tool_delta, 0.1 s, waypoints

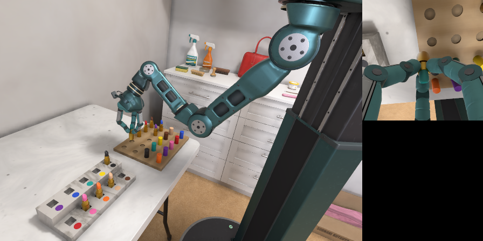R -150 413 680, 0 100 0, 88 -1 47, 10, tips 0 -12 152, 13 7 152, -12 7 153. Base. Camera 551, 6 46 89, 99 -12 0

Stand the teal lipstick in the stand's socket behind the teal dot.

R465459490501500498490t500509496i490494494m511493493 B500500500
